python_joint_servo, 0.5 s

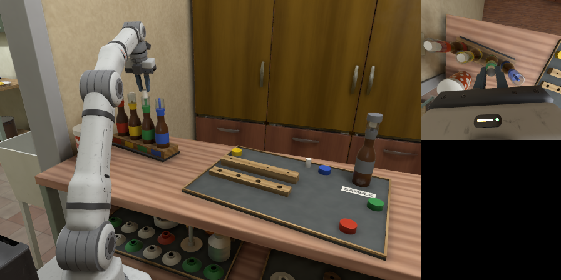R joints -21 28 47 -1 91 5, 644 214 1410, 22 7 -97, 26 -96 0, 20. Torso joints 590. Base. Camera -334 -500 1662, 85 37 -38, 39 -92 -1
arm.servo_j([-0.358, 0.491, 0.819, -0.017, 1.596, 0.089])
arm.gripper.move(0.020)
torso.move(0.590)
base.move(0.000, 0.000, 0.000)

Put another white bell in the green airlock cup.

arm.servo_j([-0.358, 0.473, 0.884, -0.017, 1.550, 0.090])
arm.gripper.move(0.015)
